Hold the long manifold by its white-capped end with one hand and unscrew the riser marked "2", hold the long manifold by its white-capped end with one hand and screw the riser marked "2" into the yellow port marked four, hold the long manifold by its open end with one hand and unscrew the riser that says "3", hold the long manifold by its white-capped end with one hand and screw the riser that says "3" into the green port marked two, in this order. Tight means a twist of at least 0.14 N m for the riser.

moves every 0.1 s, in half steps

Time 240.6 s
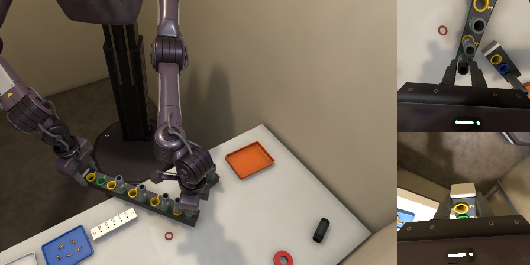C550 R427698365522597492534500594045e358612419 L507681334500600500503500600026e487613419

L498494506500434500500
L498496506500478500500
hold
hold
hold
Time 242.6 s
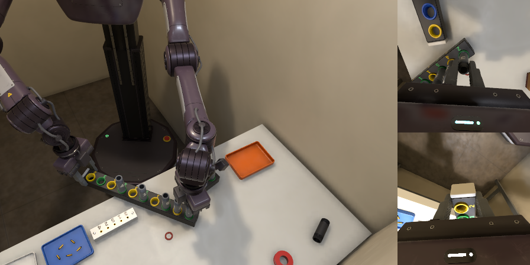C550 R427698365522597492534500594045e357612419 L507681335500600500536500407020e496620424

L496498505500618500500
L496498505500618500500
L496498505500616500500
L496498505500616500500
L498498506500618500500
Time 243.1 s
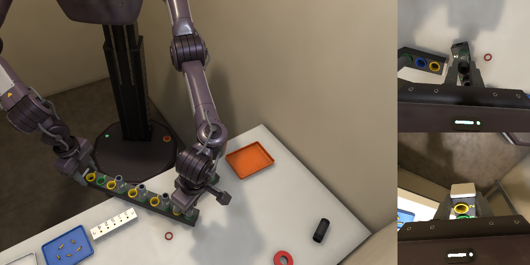C550 R427698365522597492534500594045e357612419 L507681334500600500431500427020e501612420

L497498508500618500500
L497498508500616500500
L497498508500608500510e495478490
L498496506500568500506e498496499
hold
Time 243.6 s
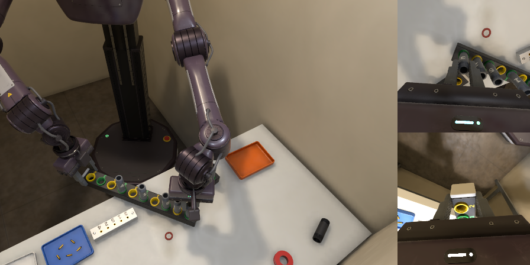C550 R427698365522597492534500594045e358612419 L507681334500600500400500505020e502605417

hold
L497496508500500500500
hold
hold
hold
L498496506498452499500
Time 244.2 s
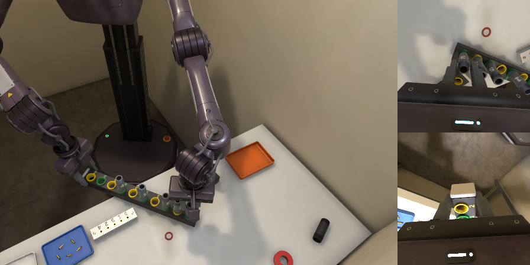C550 R427698365523597492534500594045e358612419 L507681334500600500400500501026e502605418

L498496506498404499500
L497498508500388500500
L496496507500388500500
L496496507500388500500
L496498507500388500500
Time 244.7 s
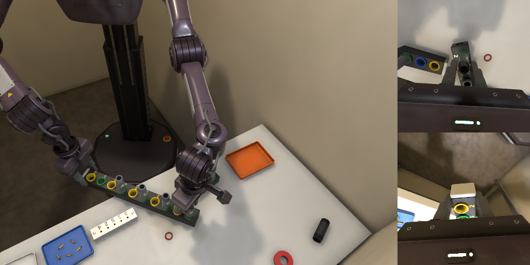C550 R427698365523597492534500594045e358612419 L507681335500600500451500413026e500613421

L498498506500388500500
L498498506500388500500
L498496506500388500500
L496496505500388500500
L497496503501390498500
